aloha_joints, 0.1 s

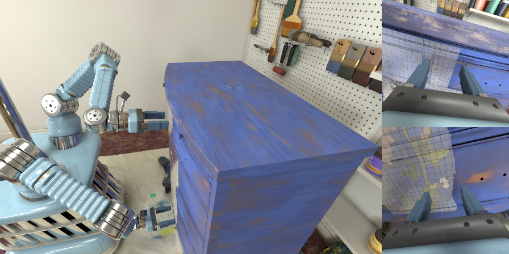R joints 37 99 3 95 140 93 -32, 521 -190 245, 99 10 -9, 10 -99 0, 65. L joints -24 52 44 110 51 -97 123, 518 -141 770, 99 6 -13, 7 -100 5, 65. Torso joints 254. Camera 469 -759 1147, 20 81 -55, 97 -22 3
[-0.420, 0.912, 0.765, 1.920, 0.899, -1.699, 2.142, 0.69, 0.643, 1.736, 0.047, 1.665, 2.439, 1.622, -0.557, 0.69, 0.254]

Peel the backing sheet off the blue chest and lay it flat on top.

[-0.408, 0.915, 0.757, 1.898, 0.883, -1.672, 2.129, 0.69, 0.635, 1.734, 0.060, 1.639, 2.449, 1.593, -0.548, 0.69, 0.254]
